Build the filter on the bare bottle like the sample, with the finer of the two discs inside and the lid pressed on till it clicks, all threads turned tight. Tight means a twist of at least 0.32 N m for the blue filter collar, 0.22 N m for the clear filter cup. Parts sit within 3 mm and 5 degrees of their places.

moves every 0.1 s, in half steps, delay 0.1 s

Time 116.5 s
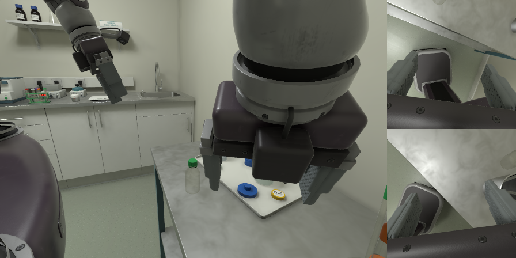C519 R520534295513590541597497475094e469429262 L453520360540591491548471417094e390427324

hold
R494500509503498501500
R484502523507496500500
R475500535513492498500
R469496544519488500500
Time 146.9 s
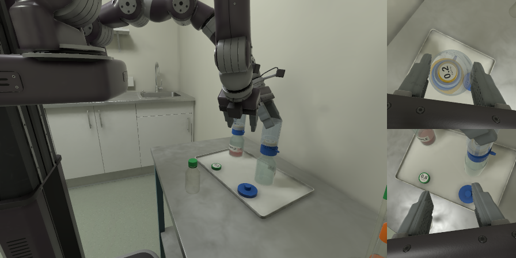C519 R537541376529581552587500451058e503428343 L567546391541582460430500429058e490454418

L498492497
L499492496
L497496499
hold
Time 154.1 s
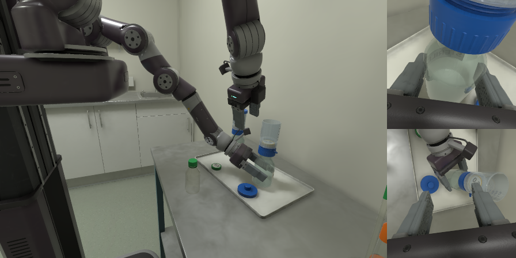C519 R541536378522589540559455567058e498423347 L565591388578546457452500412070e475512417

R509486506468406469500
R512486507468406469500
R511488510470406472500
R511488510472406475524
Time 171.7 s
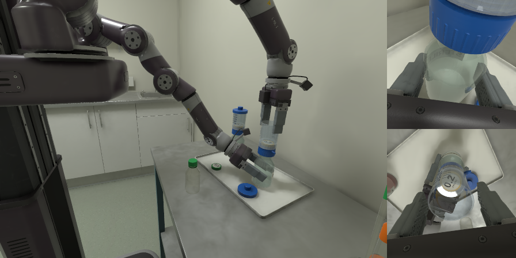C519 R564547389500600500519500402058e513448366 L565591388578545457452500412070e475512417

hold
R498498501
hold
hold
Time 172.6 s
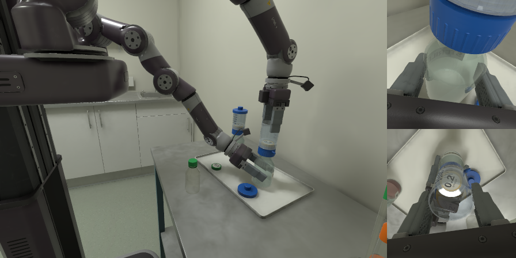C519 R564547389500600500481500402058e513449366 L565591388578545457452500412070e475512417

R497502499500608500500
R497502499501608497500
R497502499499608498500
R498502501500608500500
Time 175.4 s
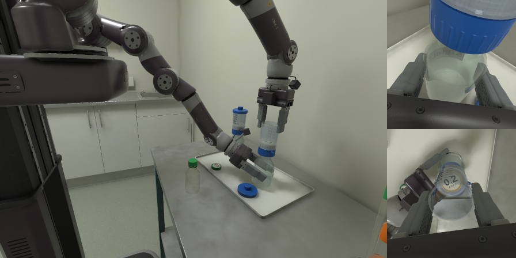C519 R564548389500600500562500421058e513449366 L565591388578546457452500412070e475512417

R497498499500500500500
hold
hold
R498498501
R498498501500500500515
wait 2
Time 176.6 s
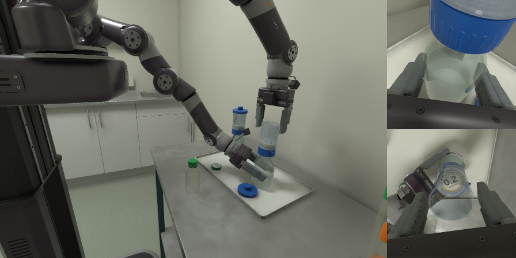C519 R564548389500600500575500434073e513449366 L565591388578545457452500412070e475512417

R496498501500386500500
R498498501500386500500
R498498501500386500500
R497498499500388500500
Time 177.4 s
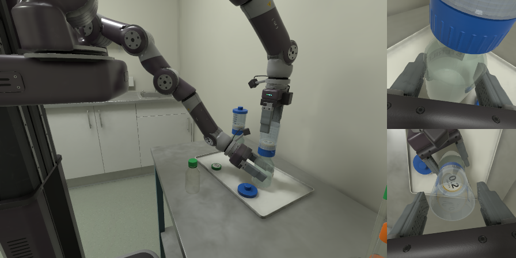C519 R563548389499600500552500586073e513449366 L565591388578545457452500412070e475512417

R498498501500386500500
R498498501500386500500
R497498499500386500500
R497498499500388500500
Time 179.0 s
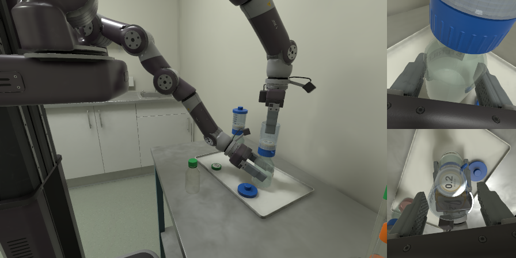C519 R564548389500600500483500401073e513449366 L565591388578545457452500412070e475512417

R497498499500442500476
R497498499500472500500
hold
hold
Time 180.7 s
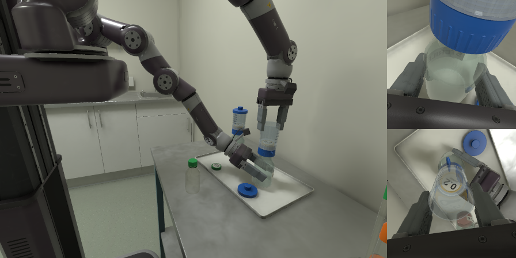C519 R564548390499600499400499493058e513450366 L565591388578545457452500412070e475512417

R497502499499608498500
R499502498499608498500
R499502498501608497500
R497502499499608498500
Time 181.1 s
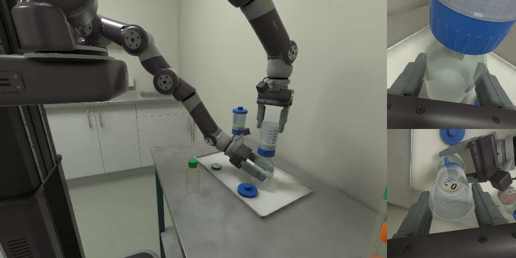C519 R564548390499600500436499577058e513450366 L565591388578545457452500412070e475512417

R496502498499608498500
R496504498499608498500
R496502498500608500500
R497502499500608500500
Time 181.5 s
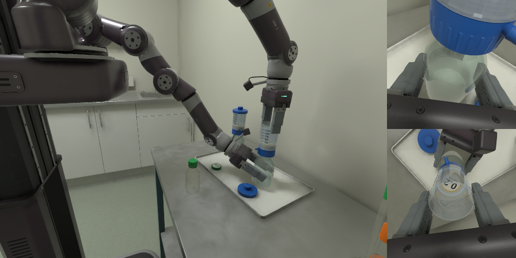C519 R564548390499600500513500599058e513450366 L565591388578545457452500412070e475512417

R496502501498608501500
R496502501500608500500
R496502501500610500500
R497502499500608500500
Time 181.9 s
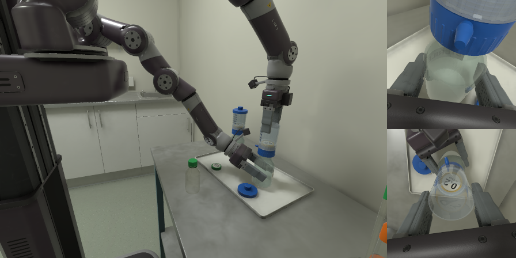C519 R564548390499600500582500557058e513450366 L565591388578545457452499412070e475512417

R496502501500608500500
R496502501500608500500
R496502501500608500500
R497502499500610500500
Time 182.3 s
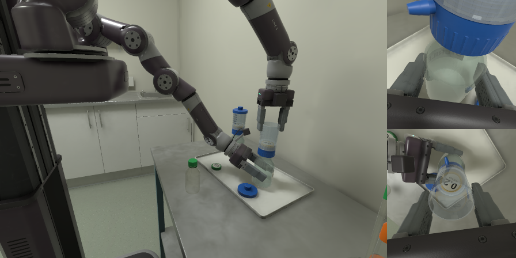C519 R564548389500600500598500478058e513450366 L565591388578545457452499412070e475512417

R497502499500610500500
R497502499500596500500
R497502499500556500500
R498502501500518500500
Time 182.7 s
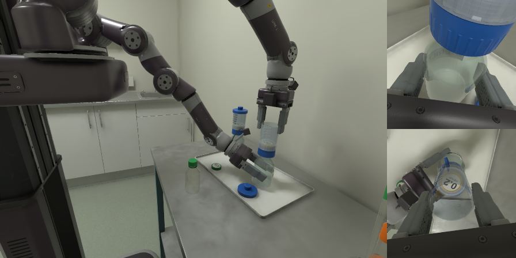C519 R564548389500600500563500422058e513450366 L565591388578545457452500412070e475512417

hold
hold
R497498499500500500500
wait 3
R498498501500500500515
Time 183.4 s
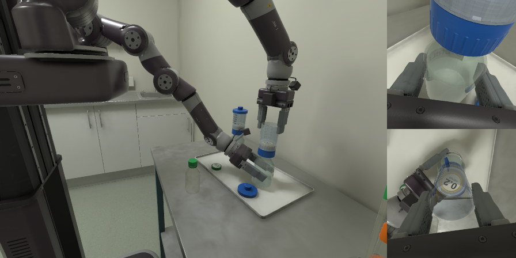C519 R564548389500600500562500421058e513450366 L565591388578545457452499412070e475512417

hold
hold
R497498499
R497498499500494500500
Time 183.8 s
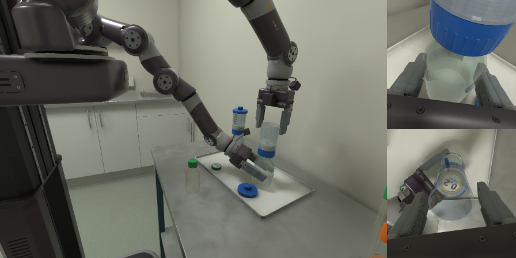C519 R564548390500600500562500421073e513450366 L565591388578545457452500412070e475512417

R497498499500456500500
R496498501500412500500
R496498501500390500500
R497498499500386500500
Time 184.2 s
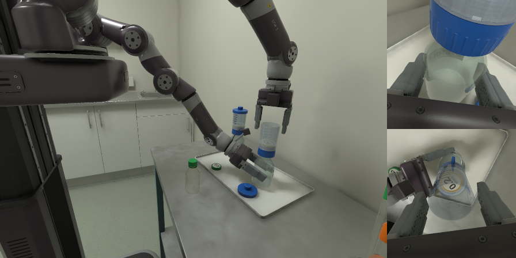C519 R563548389499600500594501467073e513450366 L565591388578545457452500412070e475512417

R497498499500386500500
R498498501500384500500
R498498501500386500500
R497498499500386500500
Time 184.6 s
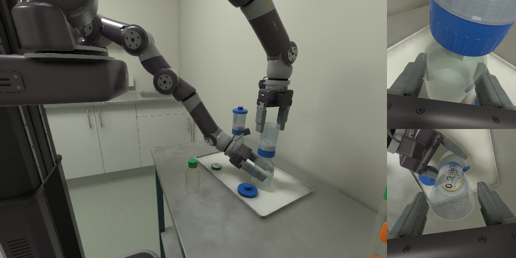C519 R564548390499600500586500552073e513450366 L565591388578545457452500412070e475512417

R497498499500386500500
R497498499500386500500
R497498499498386501500
R497498499498386501500
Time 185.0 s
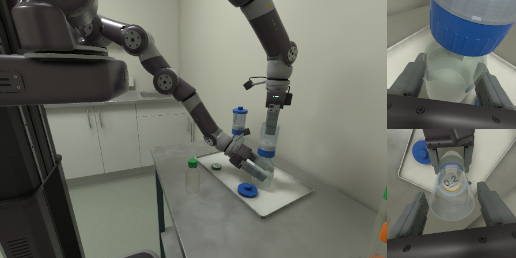C519 R564548389499600500525500597073e513450366 L565591388578545457452500412070e475512417

R498498501500386500500
R497498499500386500500
R497498499498386501500
R498498501498386501500
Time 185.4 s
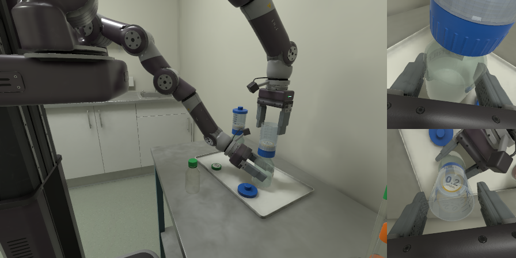C519 R564548389499600499433500574073e513450366 L565591388578545457452500412070e475512417

R498498501500388500500
R497498499500386500500
R497498499500386500500
R497498499500386500500
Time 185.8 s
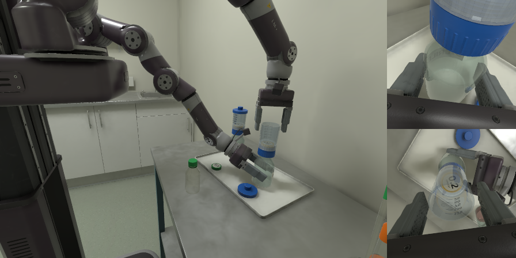C519 R564548389500600499400500496073e513450366 L565591388578545457452500412070e475512417

R497498499500386500500
R498498501500386500500
R498498501500386500500
R497498499499384498500
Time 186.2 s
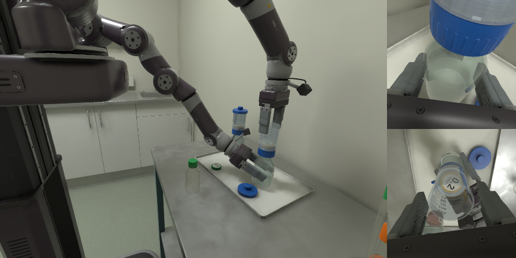C519 R564548389500600500439500420073e513450366 L565591388578545457452500412070e475512417

R497498499499386498500
R498498501500392500500
R498498501500418500500
R497498499500452500476
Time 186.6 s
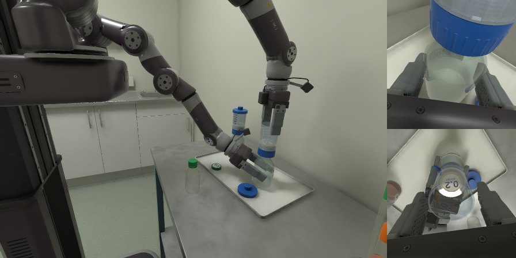C519 R564549389500600500512500401073e513449366 L565591388578545457452500412070e475512417

R497498499500478500500
hold
hold
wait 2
R498498501500522500500
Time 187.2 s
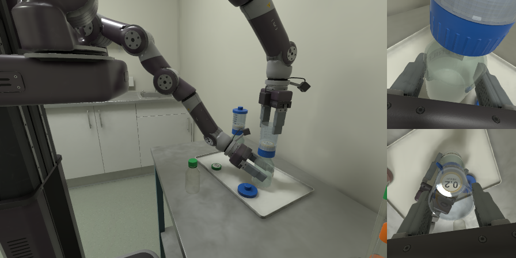C519 R564548389500600500522500402059e513449366 L565591388578545457452500412070e475512417

R498500501500564500500
R497500499500596500500
R497502499502608499500
R497500499500608500500
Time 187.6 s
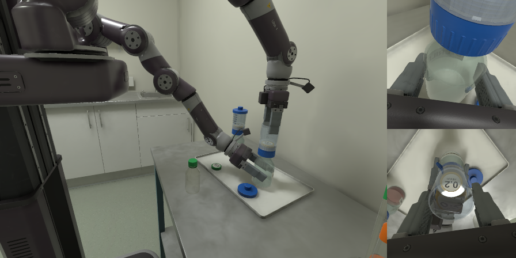C519 R564549389500600500469500405059e513450366 L565591388578545457452500412070e475512417

R497500499500606500500
R497502499499606498500
R497502499499608498500
R497502499502608499500
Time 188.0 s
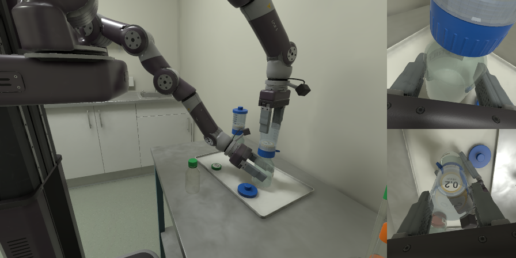C519 R564549390500600499409499459059e513450366 L565591388578545457452500412070e475512417

R497502499502608499500
R497502499499608498500
R497502499499608498500
R497502499499608498500
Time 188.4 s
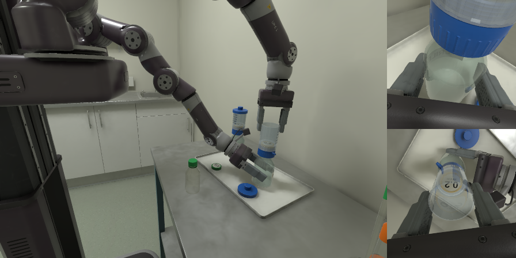C519 R564549390499600499408499540059e513451366 L565591388578545457452500412070e475512417

R496502498499608498500
R496504498499610498500
R497504499499608498500
R497502499499608498500
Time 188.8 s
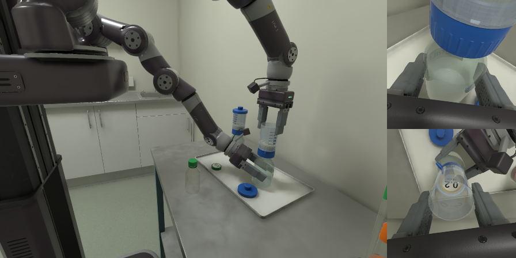C519 R564549390499600500468500595059e513451366 L565591388578545457452500412070e475512417

R496502498499608498500
R496504498500594500500
R496502498500566500500
R496502501498544501500
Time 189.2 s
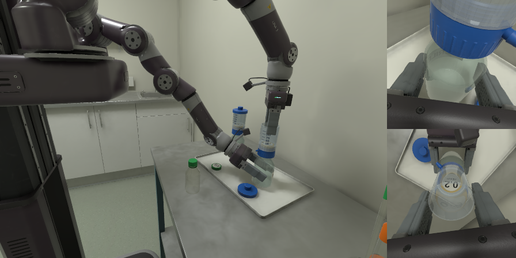C519 R564549390499600501540500592059e513450366 L565591388578546457452499412070e475512417

R496502501498538501500
R494504499500536500500
R494504499500536500500
R497502499498550501500
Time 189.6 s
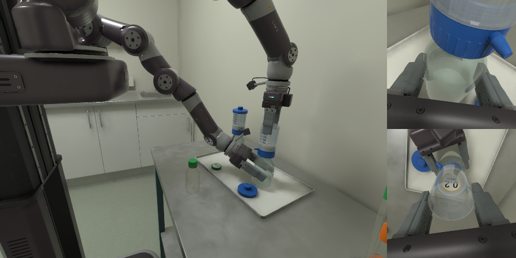C519 R564549390499600501565500576059e513450366 L565591388578545457452499412070e475512417

R497502499498578501500
R494502499500600500500
R494502499500608500500
R496502501500608500500
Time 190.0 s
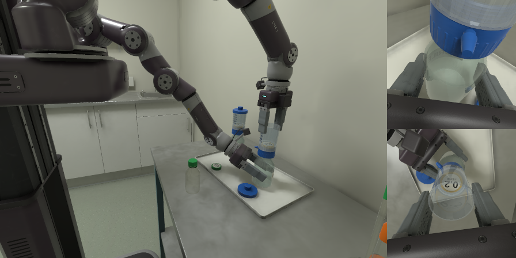C519 R564549389500600501595500532059e513450366 L565591388578545457452499412070e475512417

R496502501500608500500
R496502501500608500500
R497502499500608500500
R498500501500588500500
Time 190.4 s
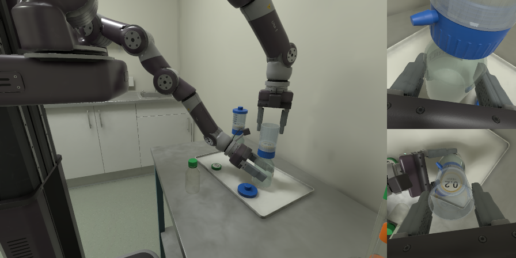C519 R564549389500600500582500443059e513450366 L565591388578545457452499412070e475512417

R498500501500544500500
hold
hold
R496500501500500500515
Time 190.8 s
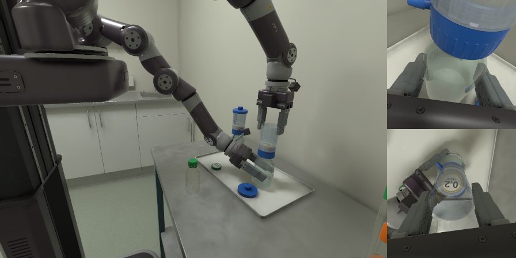C519 R564549389500600500562500422059e513450366 L565591388578546457452499412070e475512417

hold
hold
hold
R498498501500494500500
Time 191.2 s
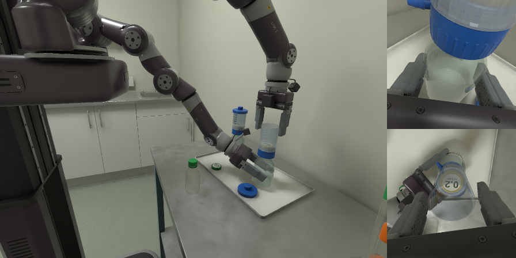C519 R563550390500600500562500421074e513450366 L565591388578545457452499412070e475512417

R498496501500458500500
R497496499500418500500
R497496499500398500500
R497498499500394500500
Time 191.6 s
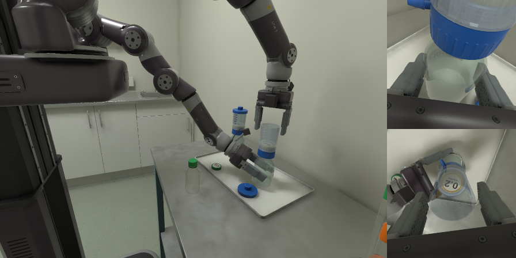C519 R563549390500600500589500454074e513450366 L565591388578545457452499412070e475512417

R497498499500394500500
R497498499500394500500
R497498499500394500500
R497498499500394500500
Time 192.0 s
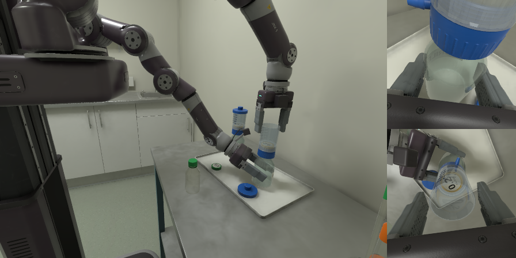C519 R563549389500600500594500534074e513450366 L565591388578545457452499412070e475512417

R498498501500394500500
R498498501498394501500
R497498499498394501500
R497498499500394500500
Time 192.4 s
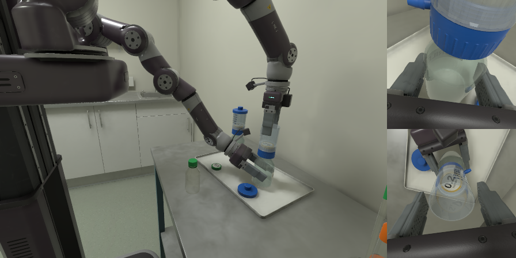C519 R564549390499600500549500587074e513451366 L565591388578545457452499412070e475512417

R497498499500394500500
R497498499498396501500
R497498499498422501500
R497498499500454500476
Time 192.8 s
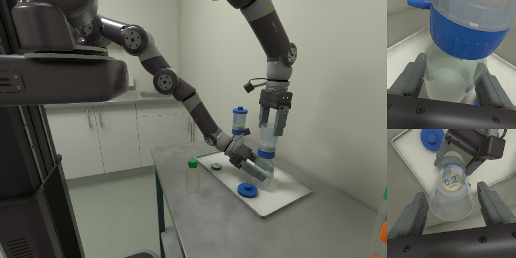C519 R564549389499600499463500593074e513451366 L565591388578545457452499412070e475512417

R497498499500480500500
R497498499500494500500
hold
hold
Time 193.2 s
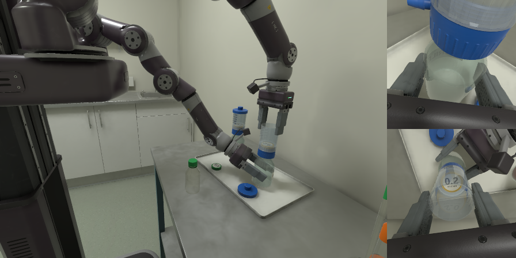C519 R564549389499600499450500587058e513451366 L565591388578545457452499412070e475512417

hold
R498500501500520500500
R498502501500558500500
R497504499500586500500
R497504499502594499500
